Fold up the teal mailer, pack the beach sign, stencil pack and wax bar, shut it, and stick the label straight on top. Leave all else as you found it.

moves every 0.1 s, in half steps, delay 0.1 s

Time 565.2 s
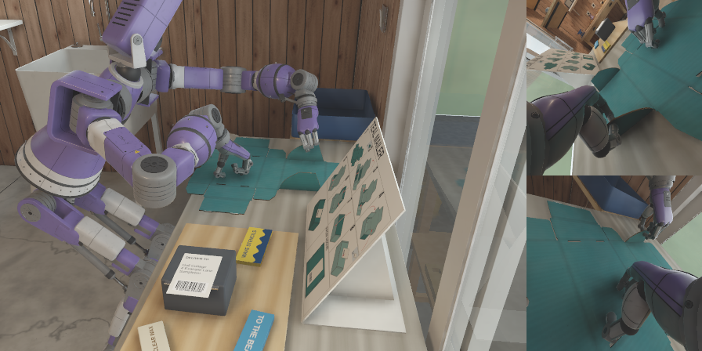C528 R477661550490599495588511546029t516516607i516576607m506544574r490540566e441619468 L537651579524597497513500599000t518462606i519448608m506457571r490460563e473614646

L479458504500500492500m500500497r500500497e491478534
Ri499507505 L467444506499500487500m500500497r500500497
L453434509499500487500
Ri498508505 L442432509497500489500m500500497r500499497
L432436510499500487500
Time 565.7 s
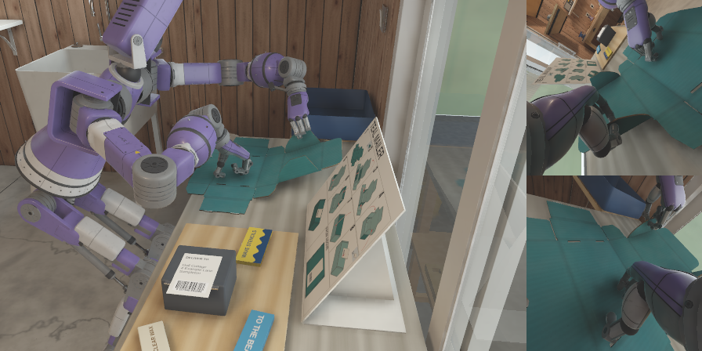C528 R477661550490599495588511546029t516516607i516576607m506544574r490540566e441620468 L529639581532594496513500599000t518462606i519449608m506456567r490460559e470610655

L425446511497502486500m500500497r500499498
Ri498509505 L422460511498502483500
L423472510498500480500m500499498r500499499e458488557
L429482510496500479500e458490552
Ri498510505 L442490509498500483500e462494545
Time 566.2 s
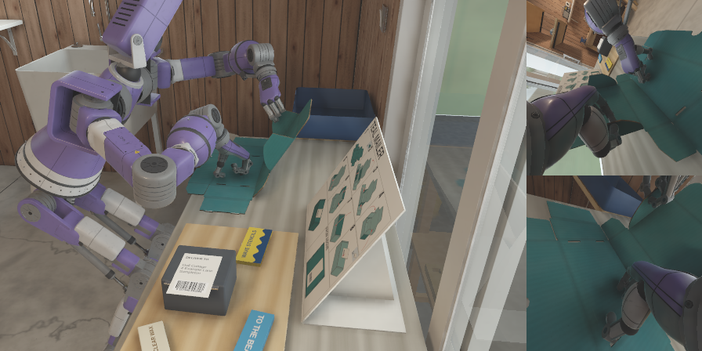C528 R477661550490599495588511546029t516516607i516577607m506544574r490540566e441620468 L511627583548588494514500599000t518462606i519449608m507455562r490458556e461606670

L479498504499500496500
L523504495501500510500
Ri498510505 L562514490502500523500
L581524489504500527500
L585534490504500524500
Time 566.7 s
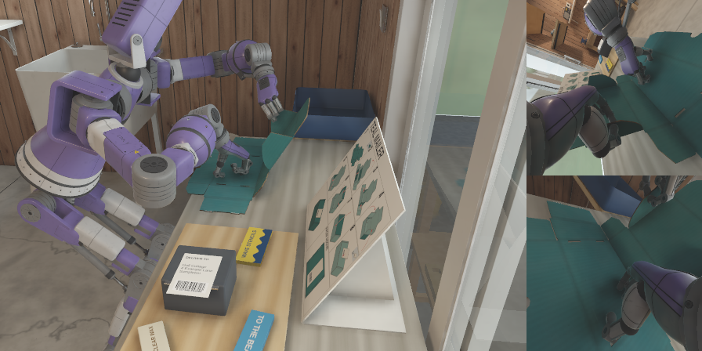C528 R477661550490599495588511546029t516516607i516577607m506544574r490540566e441620468 L513628583545589494514500599000t517462606i520449608m507455562r490458556e460606671

L581544489504500518500
Ri498511505 L569548491503500514500
L555546494503500509500
L533528496501500504500
L514512497
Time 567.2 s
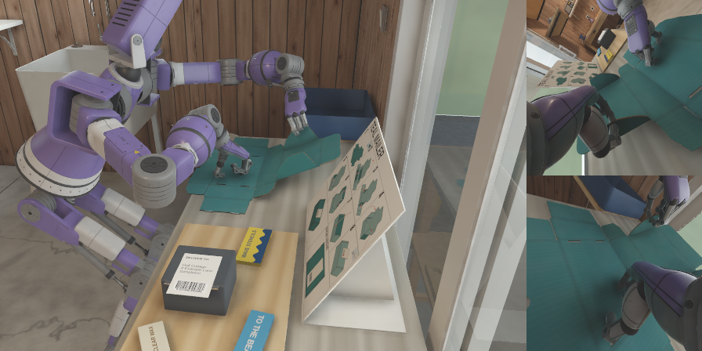C528 R477661550490599495588511546029t516516607i516577607m506544574r490540566e441620468 L530639580531595495514500599000t518462606i520449608m506455562r490458556e470609656

hold
Ri498511505
Lt502489493i502511492r500499500
Ri498512505 Lt501496498i501504498r500499500
Lt500501500i500499500r500501500
Lt500502500r500501500
Lt500502500i500498500
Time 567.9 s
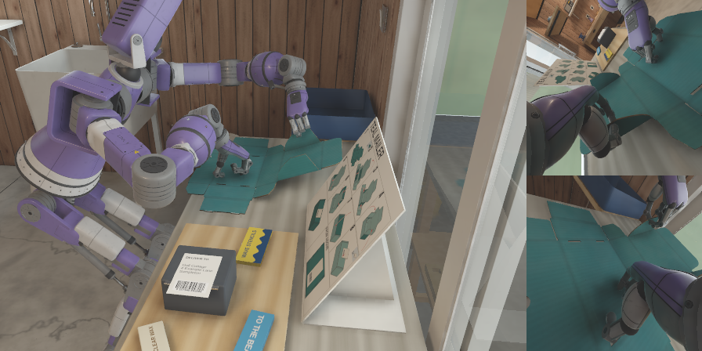C528 R477661550490599495588511546030t516516607i516578607m506544574r490540566e441620468 L530639580531595495514500599000t518463606i520449608m506455562r490457556e470610654

Lt500502500i500498500
Lt500505500i499493500m500500502r500500502
Lt499510500i498487500m500501506r500501505
Lt499513501i498484500r500501505
Lt498516503i498483499m500500506r500501506
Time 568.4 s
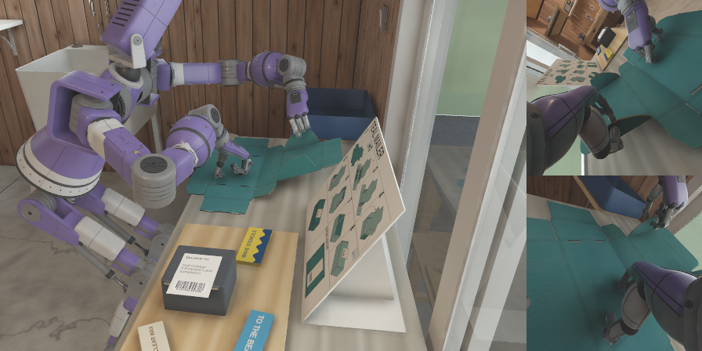C528 R477661550490599495588511546030t516516607i516578607m506544574r490540566e441620468 L530639580531595496514500599007t517470606i519440608m506456565r490458558e470610654

Lt499511502i498488499m500500506r500501505
Ri498512505 Lt499505499
Lt499500498m500500503
Lt500499499r500500501
hold
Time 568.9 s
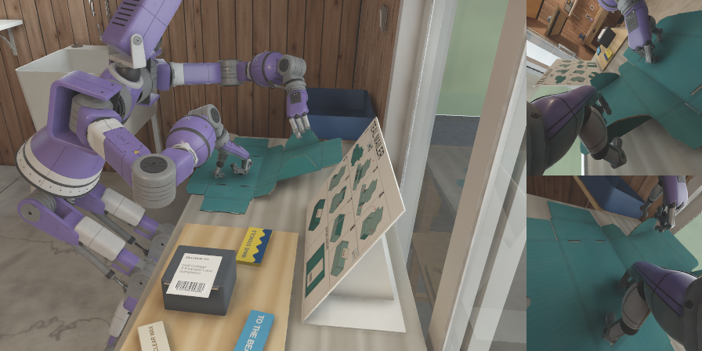C528 R477661550490599495588511546030t516516607i516578607m506544574r490540566e441620468 L530639580531595496514500599030t515484607i516422607m506456574r490460565e470610654

hold
R500514497 L501500501
R500492497 L496490501e497486508
R509464497 L487476501500496500500e497480511
R531436495500506503500 L473464498501482507500
R555416494504512499500i501495498 L461458494503466514500
R579426490509520495500i502490496e517464509 L459474489502452520500
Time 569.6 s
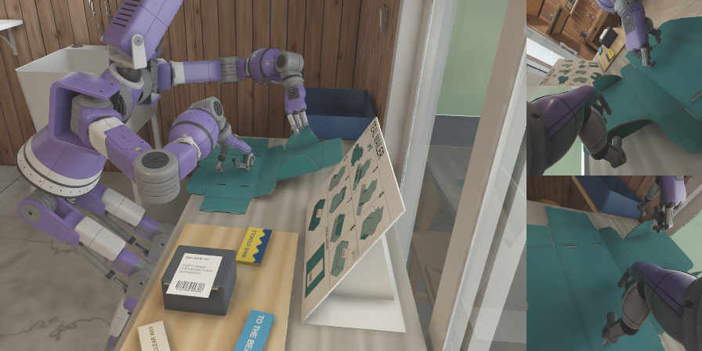C528 R479654550488599495588513545035t516516607i514589612m506544574r490540566e443616469 L527635580530595497509500600030t516484607i516422607m506456574r490460566e469607657

R601438489511524492500i502491496e518472513 L461490485502440526500
R612448487513526490500e519482517 L462500484504432530500
R609452487514526489500i500498499e521488522 L464500482504432530500
R611452485514528489500e522488523 L465504484502432528500
R611452488513528488500e526486530 L469512485501432524500
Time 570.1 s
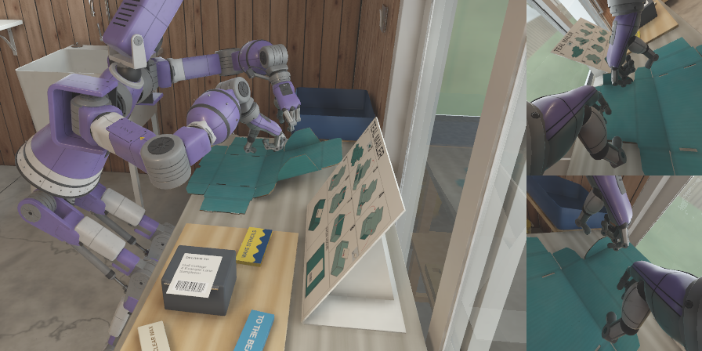C528 R504638547494600506596504527030t516516607i516578607m506544574r490540566e448609473 L516632577506599510459493591030t516484607i516422607m506456574r490460566e469600657

R612456487513528488500e529486536 L488534481500430517500
R612462487512526489500e530486540 L505554479500430508500
R618484484509518492500e532496547 L510560479500438503500
R613508485504510496500e532502553 L512546483499454499500
R596520488501504496500e529502550 L507526490499474499500
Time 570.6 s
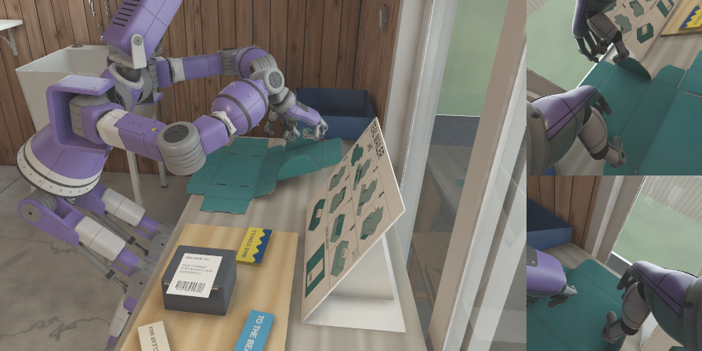C528 R532628544504598517600495506030t516516607i516578607m506544574r490540566e456606483 L513641573488599508417485553030t516484607i516422607m506456574r490460566e472600652

R574522490
R541514494 L500500500
hold
hold
hold
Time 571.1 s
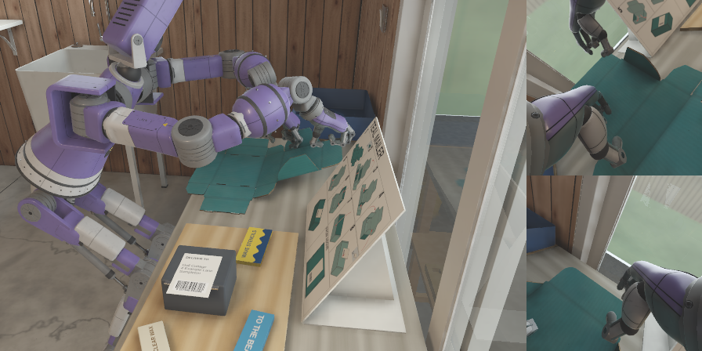C528 R548632542506598518600494504030t516516607i516578607m506544574r490540566e461606492 L514644571487599506411486543030t516484607i516422607m506456574r490460566e472601650

Rt504502501i500503502m500500501
Rt527516504i500519507m500499515r500499506
Rt546536497i502543503m498529545r499506531
Rt546554482i508552492m497582542r495547552
Rt522561469i508540484m499600511r493598527
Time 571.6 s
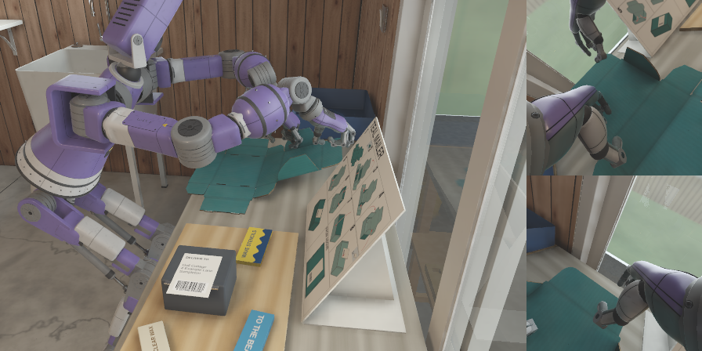C528 R548632542506598518600493504027t545531611i516601615m505546598r489539578e460606491 L514644571487599506411486544030t516484607i516422607m506456574r490460566e472601650

Rt494553470i508519488m501572484r494588500
Rt486533479i504508493
Rt490513491i502500500r500512491
Rt497502499i500484511m500491505r501499501
Rt502497504i498459514m500468513r502481510
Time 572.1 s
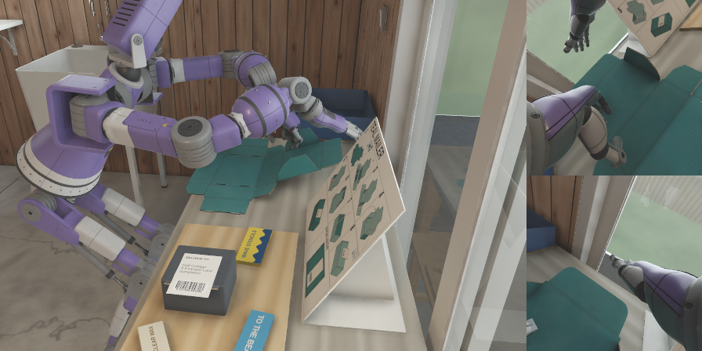C528 R548632542506598518600493504027t561603573i526642599m504648607r483638604e460606491 L514644571487599506411486544030t516484607i516422607m506456574r490460566e472601650

Rt503495506i497450504m500448507r503458510
Ri498461494m500452496r503450499
Rt501497503i499482494m500473493r502464491
Rt501498502i500493497
Rt502498501m500497498
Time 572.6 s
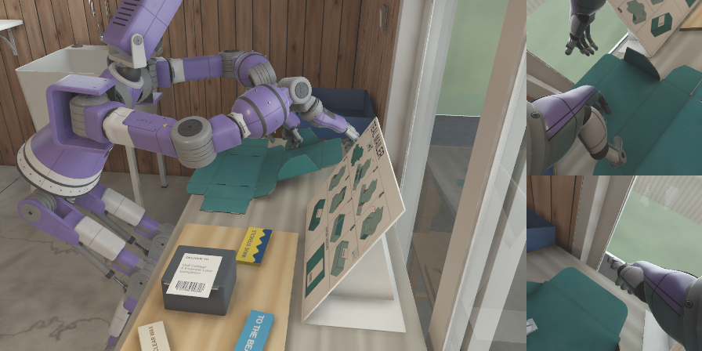C528 R548632542506598518600493504000t563598579i523583606m504587613r487583609e460606491 L514644571487599506411486544030t516484607i516422607m506456574r490460566e472601650

hold
R511514500 L501504501
R528542501 L504510501
R534560501 L506516503501498501500
R524558499 L507514502
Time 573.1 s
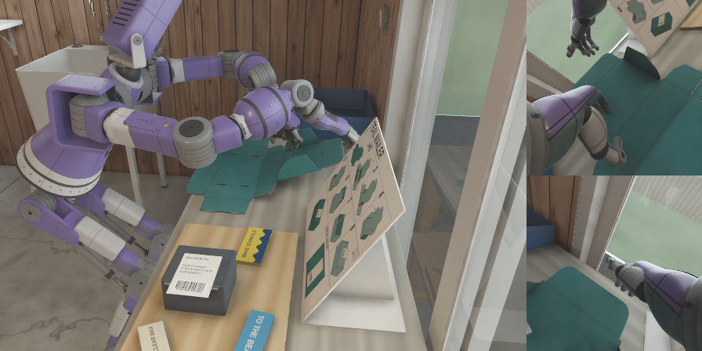C528 R551635542506598518600493504000t565596580i523581605m504584611r487579606e461608493 L514645572488599506411486544030t516484607i516422607m506456574r490460566e472601650

R504544499 L506512500
R484534501 L504512499
R470522504 L503512500
R466516505 L503510500
R474514502 L506514500
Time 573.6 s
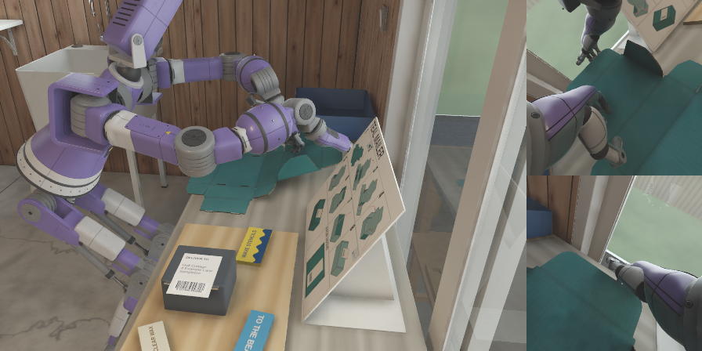C528 R551646542506598518600493504000t565596580i523581605m504584611r487579606e460614493 L516649572487599506411485543030t516484607i516422607m506456574r490460566e473603650

R490518501499500501500 L510524499
R506522500496500504500e505496509 L511532497
R511526500496500504500 L511530497
R508530500496500504500 L510528499
R503534500496500504500 L507528499
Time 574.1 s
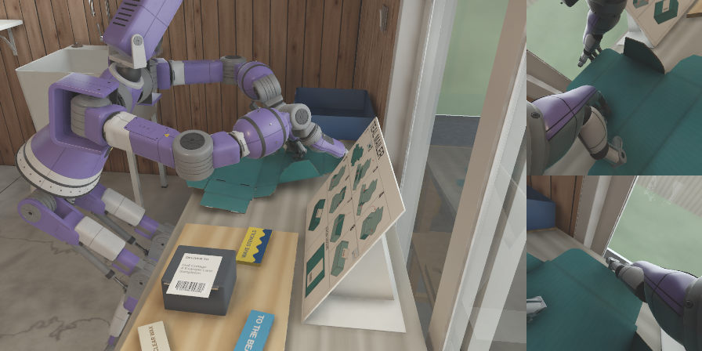C528 R549651542505599516600495504000t565596580i523581605m504584611r487579606e460615492 L518654572487599506411485543030t516484607i516423607m506456574r490460566e473606649

R500532500494500503500 L504530499
R499532501496500501500 L503528500500500500500i499498501
R496520501497500503500i500498499 L500526503i499497502
R494504503497500503500 L494526506i499496502
R487486504497500503500 L490530507i499495502
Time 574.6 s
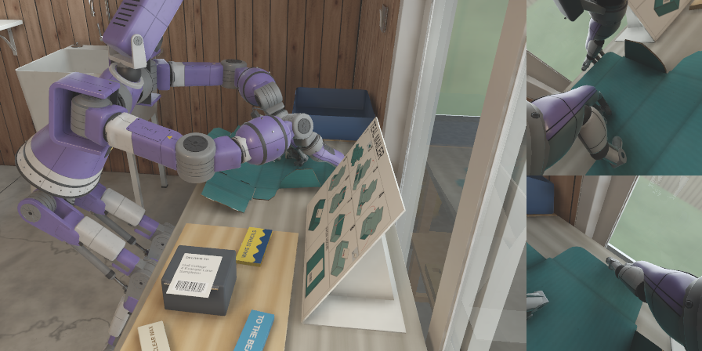C528 R549659542501599512600498503000t565596580i523582605m504584611r487579606e460618494 L519660571488599506411487543028t516484607i516425606m506456574r490460566e473609649

R480474505496500501500i501497499 L487534510i499494503
R472468508496498499500i501496499 L489534508e499508501
R464468509494498497500 Li498494505e500502500
R459474509
R453482509i500496499 Li498495506
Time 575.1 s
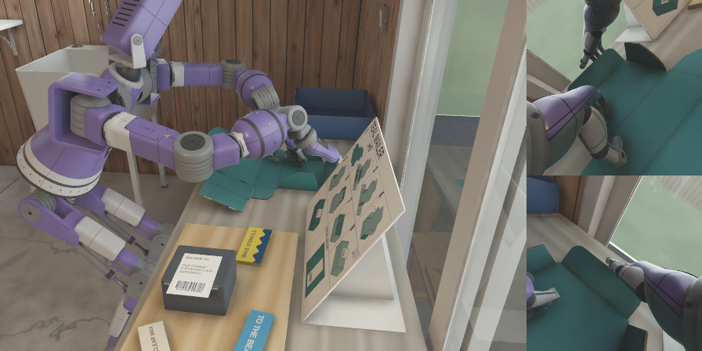C528 R543655542500600508600500503000t565596580i523582605m504584611r487579606e459616491 L518661571490599504411490543030t516484607i516423605m506456574r490460566e472610650

R453494509499498499500i500495498
R456504509 Li498495507
R462512506e488500479 Li498494507
R467518506e489504483
R489506503i500495499
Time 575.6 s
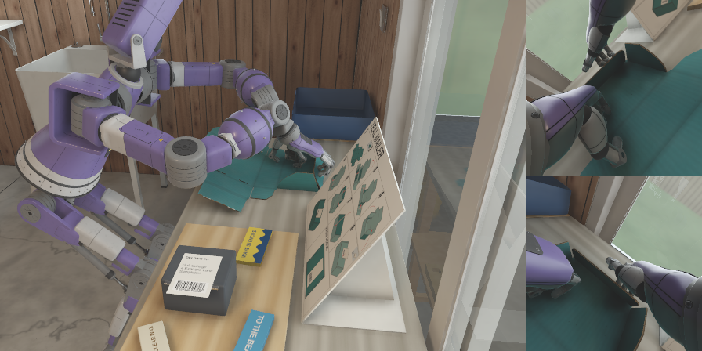C528 R532654544501600507600499503000t565596580i523582605m504584611r487579606e456616485 L518661571490599504411490543030t516484607i516423606m506456574r490460566e472610650

R517482498i500495499 Li498493506
R545462495
R562458493501500501500
R558454494i500499500 Li498492507
R537446495
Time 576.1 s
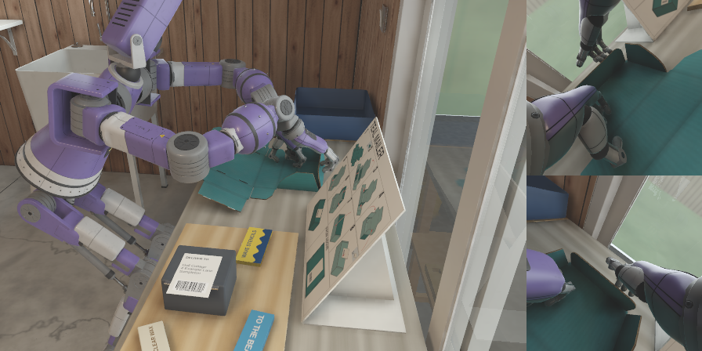C528 R537649544500600507600500504000t565596580i523577604m504585611r487579606e458613488 L518661571490599504411490543030t516484607i516423606m506456574r490460566e472609650

R517454498i500502501
R507476499i500503501 Li498492506
Ri500503501
Li498492506
hold
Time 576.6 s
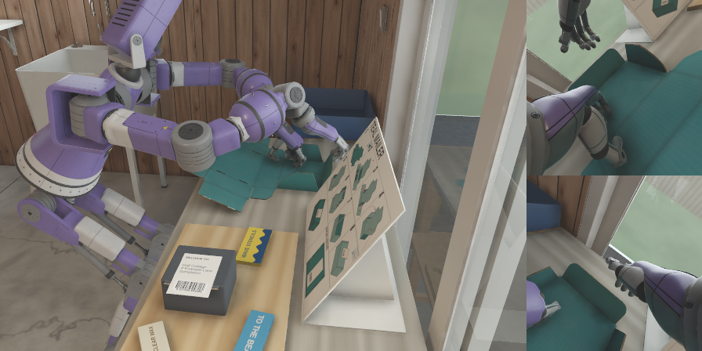C528 R542640543500600508600500504000t565596580i523580605m504585611r487579606e460609492 L518661571491599504411490543030t516484607i516423607m506456574r490460566e472609650

Li498491506
hold
R506504500
hold
hold
Li498490506
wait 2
Rt507491506i499503506m500495499r500499500
Rt511463524i497511516m500481493r500489497 Li498490505
Rt494432539i494519517m501468483r501476487
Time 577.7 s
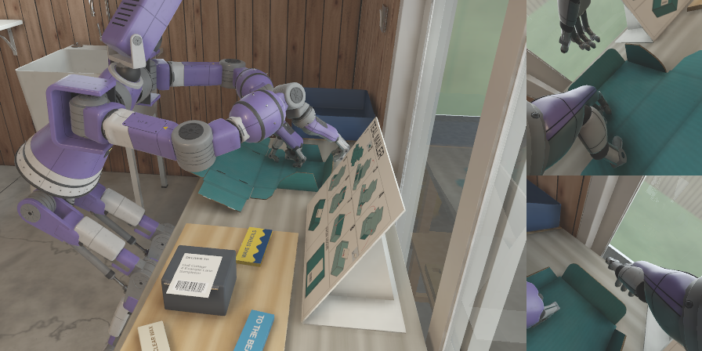C528 R542641543500600507600499504000t567594581i523581607m504583611r487579606e460609492 L518661571491599504411490543030t516484607i516423607m506456574r490460566e472609650

Rt456413536i493519510m501469472r502468472
Rt447430519m504480473r502476469
Ri498504500m501492483r502488479 Li498490506
Rt485482497m500497492
Rt490494498r501498495
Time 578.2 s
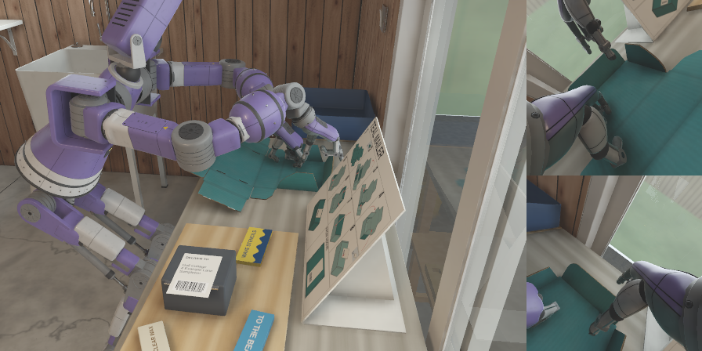C528 R542641543500600507600499504066t525494625i515605624m506545577r489542572e460609492 L518661571490599504411490543030t516484607i516422607m506456574r490460566e472609650

R500500497t493504501i500497501r500499496
R480492491t495511501i500492501 L500522506
R454480484500498500500t499512501i500488501e475492454 L503508503
R426474472499488501500t500510499i500491500e462486431 L501478501
R407472464497474503500t500508494i500495497 L497444503i498489504
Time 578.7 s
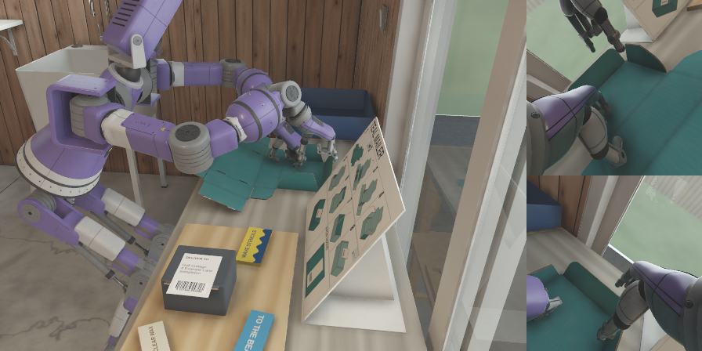C528 R538639541501600507600499504055t515499625i515595627m506543574r490540566e458609487 L518660571490599504411489544030t516484607i516423608m506456574r490460566e472609650

R409484463494456506500t500510488i500493489 L483410505499500504500i499496500
R420492466494446506500t501511484i501488482 L469392516490502507500i501507496
R427500470491440505500t501508493i500493494 L467398540473508518500i502509496e469472563
R430502470491438505500t499508498i500492496m500500498r500500498 L479412562456512529500i501507497e455494583
R430502470493438507500t499501497i500499496m500500499r501500500 L506446572444500534500e452520580
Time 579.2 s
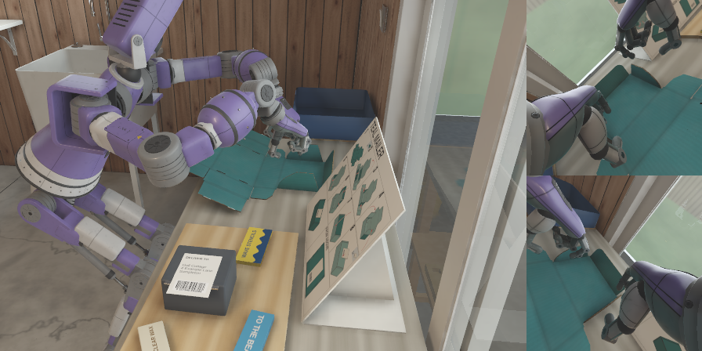C528 R516635532497600502592502540031t516515610i516579612m506543574r490540566e446608470 L513640575483598498413486546031t516484607i515419609m506456574r490460566e470601656

R427504467493438507500t500503497i501496497m500500499r500500499 L534482573444484537500i500501499
R427504467494438506500t500509497i501492498m500500497r500500497 L552510569446474539500
R428504469493438504500t500498500i500502500m500500501r500500501 L557518565448470539500
R424506470491438505500t500495499i499505498 L558524566450468540500
R421510473491440505500 L558528561453470537500
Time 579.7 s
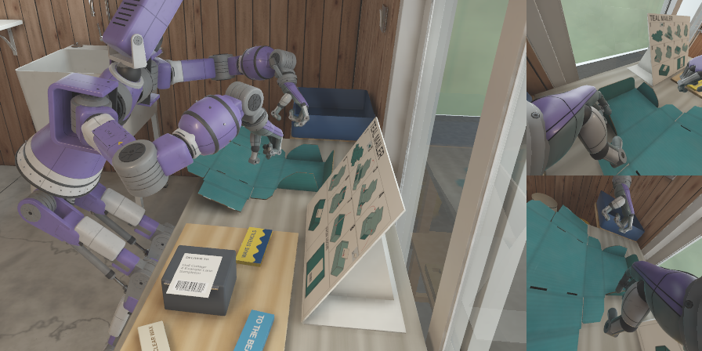C528 R498635524495600492559509580020t515523608i516572609m506543572r490540564e435609462 L519634590459577451412481543030t516484607i516422607m506456574r490460566e460610670

R413534484496458504500 L553554529466478525500
R404564495499476504500 L550582500478486515500
R412586504499490504500e434518469 L534580472493494507500
R429594507500496503500e440518475 L522564465
R456578506e462512487 L509534475
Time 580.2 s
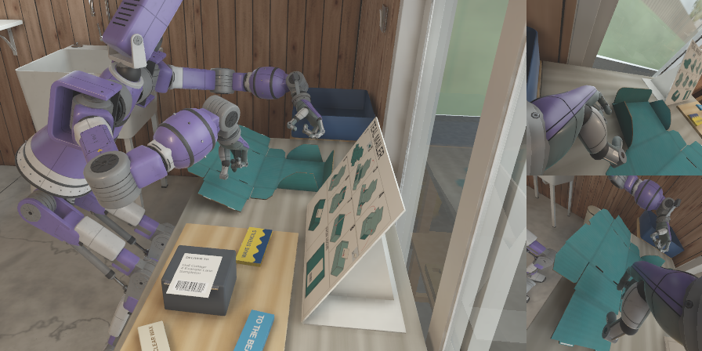C528 R476646521496599486531514594029t516516607i516578608m506543574r490540566e422612454 L532647595456551426410472535030t516484607i516422607m506456574r490460566e462622665

R479554504e480510494
R494536500e490510498
R497532497 L500506500
R497528494
R497526491
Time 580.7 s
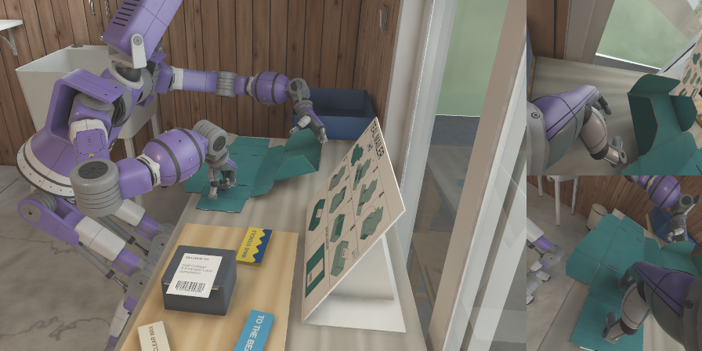C528 R470660521496599487530514594029t516516607i516578608m506543574r490540566e416615452 L533651592456553427410472533030t516484607i516422607m506456574r490460566e463622663

R496528487
R495530486
Ri499500504
Ri499499506
hold
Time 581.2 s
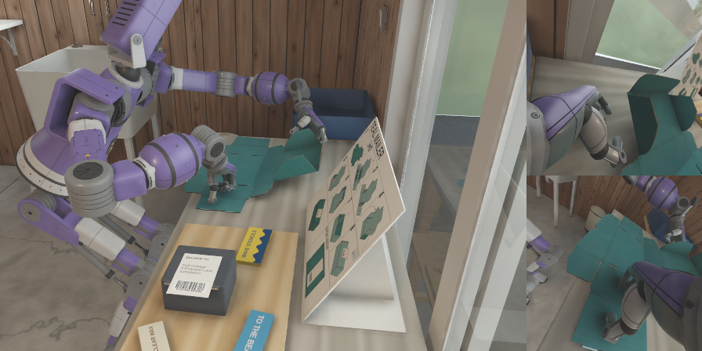C528 R470662521498599490530510595030t516516607i516579604m506543574r490540566e413615451 L533651592456553428410472534030t516484607i516422607m506456574r490460566e463622662

Ri499498507
L501504499497502503500
R497528494i499498507 L503498494507508513500
R497528497i499498507 L504494487518516522500
L502492470517528517500
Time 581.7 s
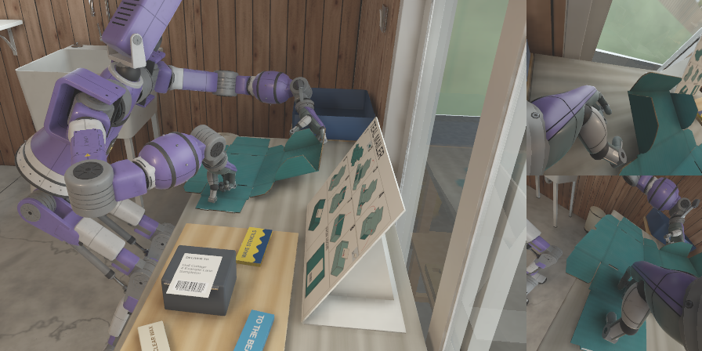C528 R470661522498600490531510595029t516516607i516576605m506543574r490540566e413615451 L533651591451554431413465535030t516484607i516422607m506456574r490460566e465621660

Ri499502508 L498498458507536507500
R496530490 L495500449501538501500
Ri498504507 L495496449500536500500
L496494462500524500500
Ri498506507 L496492476
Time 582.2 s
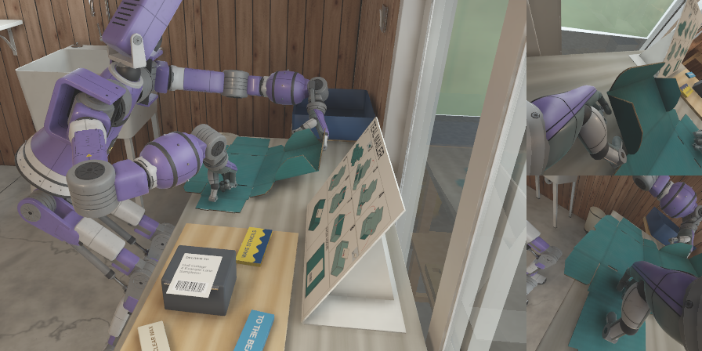C528 R470661522498600491530510595028t516516607i516574607m506543574r490540566e414616452 L531649582431554452429459557030t516484607i516422607m506456574r490460566e475615637

Ri498506507 L492478491499502496500
Ri498507507 L486462500495500491500e487496562
L473446504488500484500
Ri498508507 L462438506481500480500
Ri498508507 L445434512475500474500
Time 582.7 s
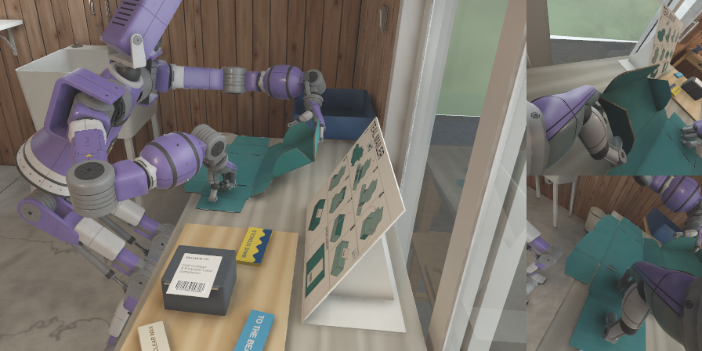C528 R470661522498600491530510595028t516516607i516575607m506543574r490540566e414615452 L527641580434557451427468560030t516484607i516422607m506456574r490460566e474614644

Ri498509507 L430434514472500471500
L416440517476500473500
Ri498510507 L409448515481500480500e433502592
L404462515489500486500
L398474518493500490500i500502500
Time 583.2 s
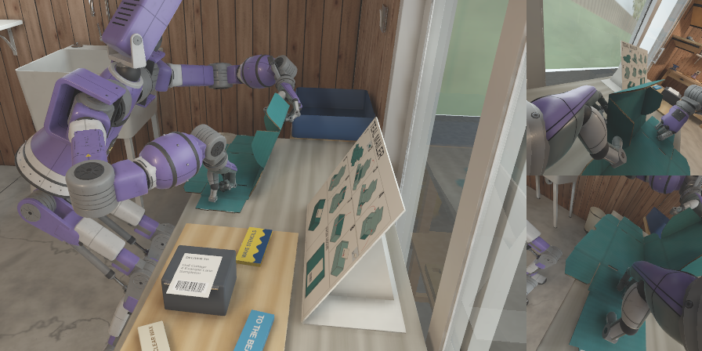C528 R470661522498600491530510595028t516516607i516576606m506543574r490540566e414615452 L507626584447560439423497564031t516484607i516421608m506456574r490460566e459617670

Ri498510507 L395488518496500490500
Ri498511506 L395502518497502491500i500503500
L398520515497502491500
L398536515497502491500
L405550514497502491500i500502499
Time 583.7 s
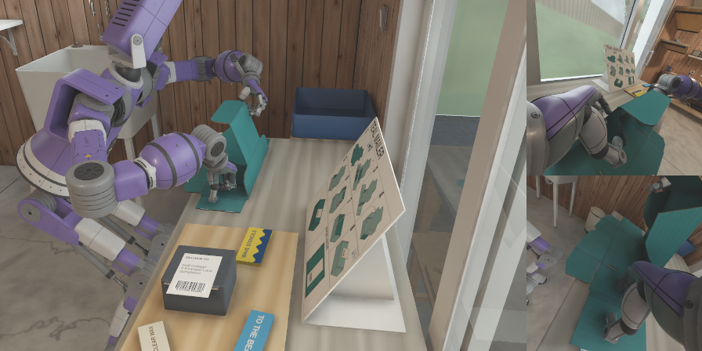C528 R470661521498600490530510595029t516516607i516576606m506543574r490540566e414616451 L481626588453563438423506563030t516484607i516422608m506456574r490460566e439615687

Ri498511507 L415558512497502491500
L438552510
L463538508
R497530494 L505504514i500501500
L541472525501500501500
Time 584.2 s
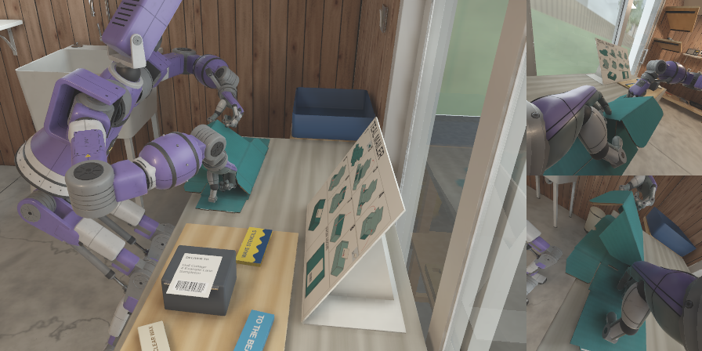C528 R470661521498600490530510595029t516516607i516577606m506543574r490540566e414616451 L464637591456564437424511564030t516484607i516423607m506456574r490460566e422610696

L556462546501500504500
L550470560
L532484547i500499500
hold
L503502500501500501500
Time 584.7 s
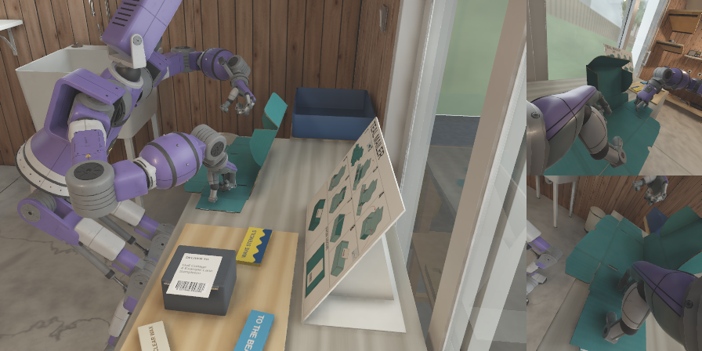C528 R470661522498600490530510595029t516516607i516576606m506543574r490540566e414616451 L474630602455563437423509564029t516484607i516423607m506456574r490460566e421608696

hold
Ri498512507
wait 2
L506502497
hold
Ri498512506 L506502497
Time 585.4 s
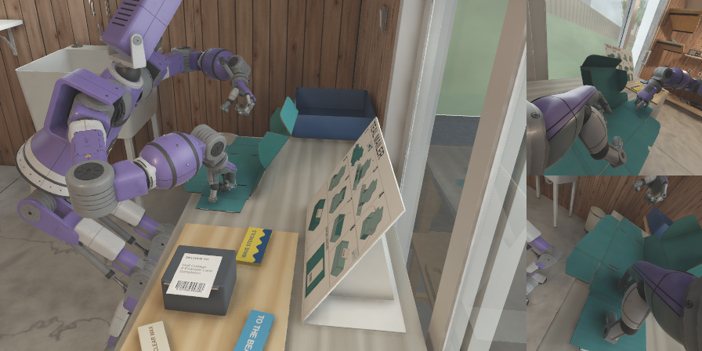C528 R470661521498600490530510595029t516516607i516576606m506543574r490540566e414616451 L474630602455563437423509564030t516484607i516423607m506456574r490460566e421608696

hold
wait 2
R497530494
L503502500e500490500
Le501486499
R497532494e504496504 Le500486500
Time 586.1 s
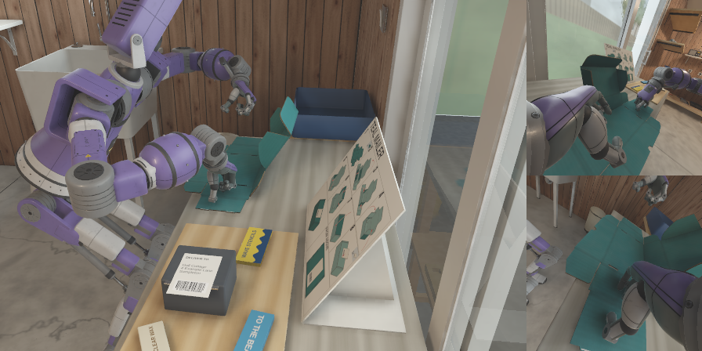C528 R470661521498600490530510595029t516516607i516577606m506543574r490540566e414615451 L474630602455563437423508564030t516484607i516423607m506456574r490460566e422608696

Re506494506 L501504499e499488499
Re504492507 Le499484499
Re504490507 Le499480499
Re504488507 L504504499e500478497
Re504486507 Le500476497
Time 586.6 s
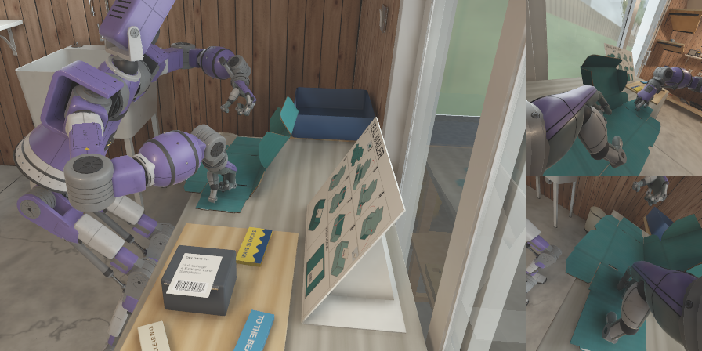C528 R470661521498600490530510595029t516516607i516577606m506543574r490540566e413612452 L474630602455563437423509564030t516484607i516423607m506456574r490460566e421604696

Re505484509 Le500474497
Re505484509 Le500476497
Ri498511507e504486510 Le500476497
Re505484511 Le500476497
Re505482511 Le501472496
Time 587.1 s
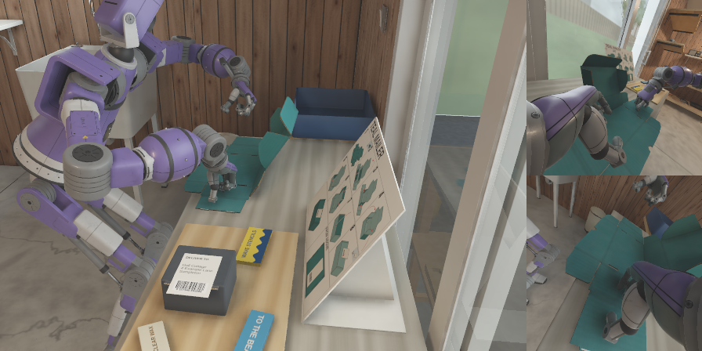C528 R470661521498600490530510595029t516516607i516577606m506543574r490540566e412606453 L474630602455563437423509564030t516484607i516423607m506456574r490460566e422598695

Re505482511 Le501474496
Re505482511 Le501474496
Re507482513 Le501474496
Re507482513 Le501474496
Re507484513 Le501476496
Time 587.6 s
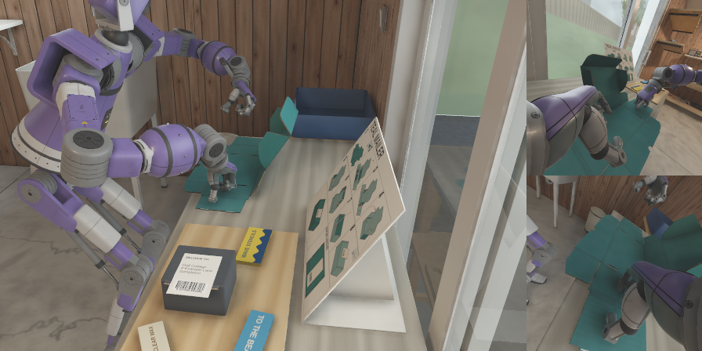C528 R470661522498600490530510595029t516516607i516576606m506543574r490540566e412598455 L474630602455563437423509564030t516484607i516423607m506456574r490460566e422591694

Re507484516 L501502499e502478493
Re507482516 Le502474493
Re508480517 Le503474492
Re508482517 Le503476492
Re507484519 L503500500e502478490
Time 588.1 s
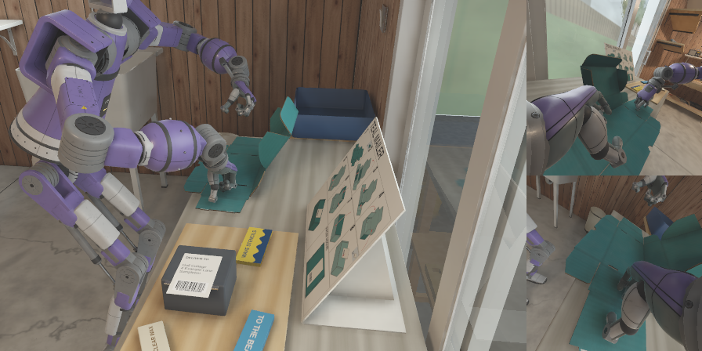C528 R470661522497600490530510595029t516516607i517576606m506543574r490540566e412592457 L474630602455563437423509564030t516484607i516423607m506456574r490460566e423585692

Re507488519 Le500482492
R496530493i497512507e507492516 Le500486494
Re507498513 Le501490496
L504498499
Re507502510 Le500494497
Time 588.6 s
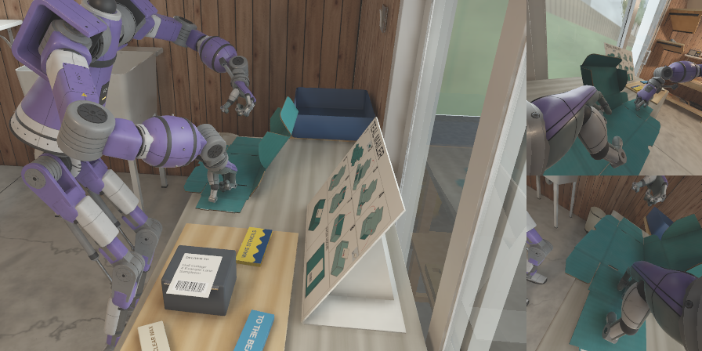C528 R470661522497600490530510595029t516516607i516576606m506543574r490540566e413587459 L474631602455563437423509564030t516484607i516423607m506456574r490460566e423581690

hold
hold
Ri497513507
hold
hold
hold
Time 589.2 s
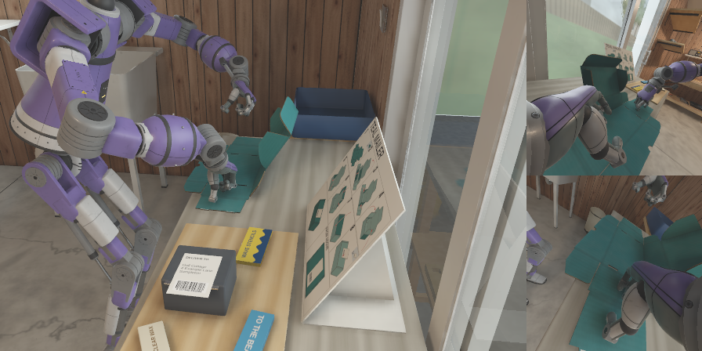C528 R470661522498600491530510595028t516516607i516576606m506543574r490540566e413586460 L474630602455563437423508564030t516484607i516423607m506456574r490460566e423580690

Ri497514506 Le492514500
Le487524498
Le485534495
Le482538493
Le482540490
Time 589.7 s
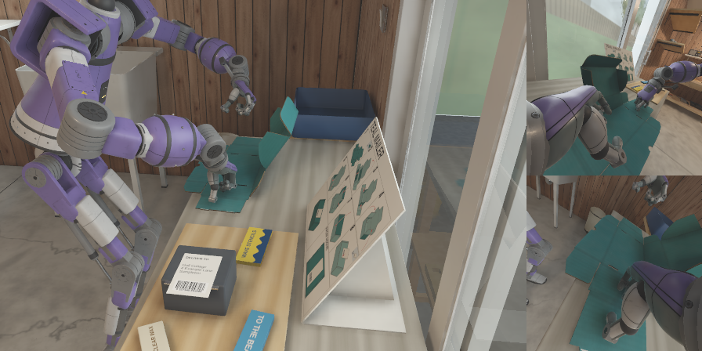C528 R470661522498600491530510595029t516516607i516576606m506543574r490540566e413586460 L474630602455564437423509564030t516484607i516423607m506456574r490460566e421584689

Le483540488
Le482544484
Le481550480
Le481552477
Le481558471
